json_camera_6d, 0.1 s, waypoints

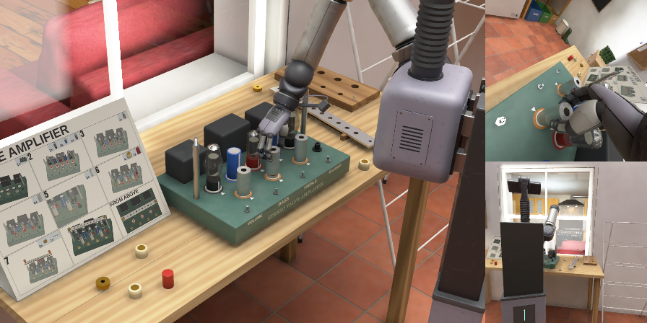R 73 -18 1800, -2 84 54, -69 38 -62, 26, tips 14 19 105, 20 57 105, 5 57 105, -8 36 47. Base. Camera 1080, 2 -84 -54
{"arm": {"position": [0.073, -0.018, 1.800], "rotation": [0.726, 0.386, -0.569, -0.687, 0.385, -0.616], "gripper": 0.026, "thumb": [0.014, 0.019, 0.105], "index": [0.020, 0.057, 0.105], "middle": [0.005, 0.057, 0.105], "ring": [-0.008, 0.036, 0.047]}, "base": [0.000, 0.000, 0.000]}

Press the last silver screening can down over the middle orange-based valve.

{"arm": {"position": [0.073, -0.017, 1.801], "rotation": [0.722, 0.389, -0.572, -0.692, 0.382, -0.613], "gripper": 0.012, "thumb": [0.014, 0.033, 0.101], "index": [0.019, 0.050, 0.103], "middle": [0.005, 0.050, 0.103], "ring": [-0.008, 0.037, 0.047]}, "base": [0.000, 0.000, 0.000]}
